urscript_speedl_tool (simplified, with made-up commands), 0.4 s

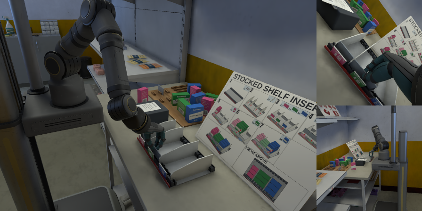R 0 443 586, 6 100 1, 84 -5 55, 1, tips 13 31 105, 17 45 105, 3 44 106. Base. Camera 495, 1 44 90, 100 -3 0

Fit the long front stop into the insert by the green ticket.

speedl(in_tool([0.000, 0.000, 0.000, 0.00, 0.00, 0.00]), a=5)
rq_move(211)
set_thumb([0.000, -0.015, 0.001])
set_index([0.000, 0.016, 0.000])
set_middle([0.000, 0.020, 0.000])
set_base([0.000, 0.000, 0.000])
